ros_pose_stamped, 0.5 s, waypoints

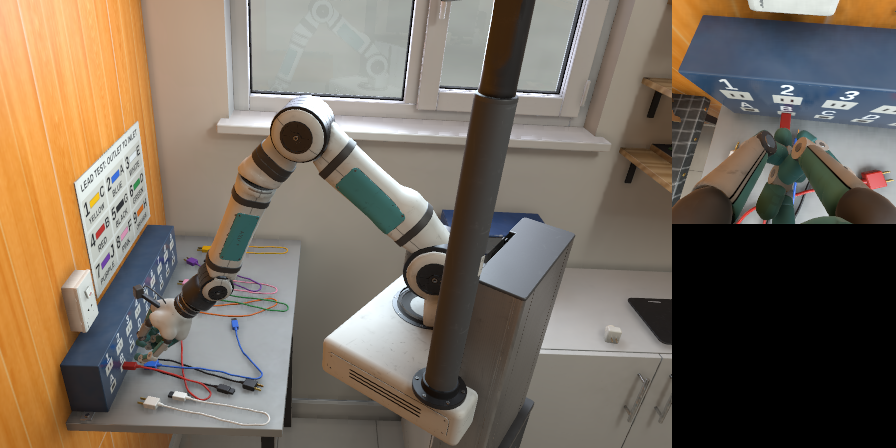R 598 322 94, 51 49 -70, -1 -82 -58, 22, tips 0 24 108, -22 9 82, 14 20 146, 5 -8 128, -23 -8 146. Base. Camera -285 825 944, 51 -71 -48, -80 -60 5
pose: {position: {x: 0.5984, y: 0.3221, z: 0.0943}, orientation: {x: -0.919, y: 0.085, z: -0.253, w: 0.290}}
gripper: {position: 0.0221}
thumb: {thumb_x: 0.0000, thumb_y: 0.0237, thumb_z: 0.1082}
index: {index_x: -0.0222, index_y: 0.0093, index_z: 0.0815}
middle: {middle_x: 0.0144, middle_y: 0.0196, middle_z: 0.1464}
ring: {ring_x: 0.0045, ring_y: -0.0079, ring_z: 0.1283}
little: {little_x: -0.0226, little_y: -0.0078, little_z: 0.1463}
base: {forward: 0.0000, left: 0.0000, turn_left: 0.000}

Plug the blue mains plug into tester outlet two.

pose: {position: {x: 0.5833, y: 0.2978, z: 0.1219}, orientation: {x: -0.919, y: 0.085, z: -0.253, w: 0.290}}
gripper: {position: 0.0286}
thumb: {thumb_x: 0.0000, thumb_y: 0.0282, thumb_z: 0.1004}
index: {index_x: -0.0195, index_y: 0.0069, index_z: 0.0936}
middle: {middle_x: 0.0144, middle_y: 0.0195, middle_z: 0.1464}
ring: {ring_x: 0.0090, ring_y: -0.0118, ring_z: 0.1219}
little: {little_x: -0.0226, little_y: -0.0079, little_z: 0.1458}
base: {forward: 0.0003, left: 0.0000, turn_left: 0.000}
